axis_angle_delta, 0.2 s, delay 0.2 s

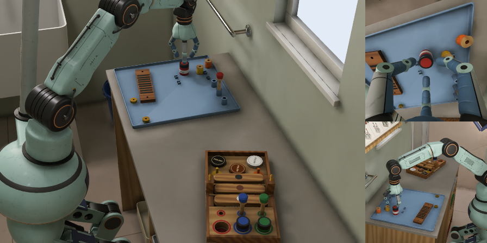R 500 336 85, 0 -1 -100, 69 -72 1, 48, tips 0 -32 146, 28 16 147, -27 16 146. Base. Camera -55 -1416 1189, 24 75 -61, 95 -30 0

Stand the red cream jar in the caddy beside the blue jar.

position: 0.0 0.0 -0.3; rotation: 0.94 -0.35 -0.01 0.5; thumb: 0.0 0.1 0.0; index: 0.0 0.0 0.0; middle: 0.0 0.0 0.0
base: 0.0 0.0 0.0
